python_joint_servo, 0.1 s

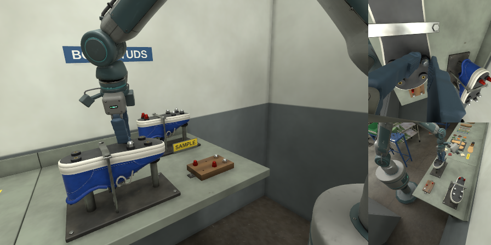R joints -26 29 93 -21 49 159, 614 211 192, 28 -17 -95, 82 -47 32, 20. Torso joints 135. Camera 88 420 353, 74 -63 -25, -66 -75 -7
arm.servo_j([-0.456, 0.507, 1.629, -0.369, 0.854, 2.772])
arm.gripper.move(0.020)
torso.move(0.135)

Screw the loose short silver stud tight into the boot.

arm.servo_j([-0.422, 0.463, 1.686, -0.278, 0.736, 2.356])
